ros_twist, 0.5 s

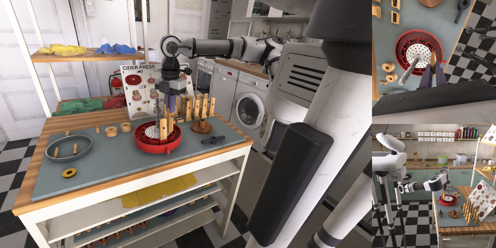R 622 145 189, 1 -1 -100, -84 -54 0, 10. Base. Camera 31 349 477, 79 -37 -49, -39 -92 5

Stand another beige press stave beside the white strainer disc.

twist: {linear: {x: -0.001, y: 0.003, z: -0.017}, angular: {x: 0.00, y: 0.00, z: 0.00}}
gripper: {position: 0.000}
cmd_vel: {linear: {x: 0.000, y: 0.000}, angular: {z: 0.000}}
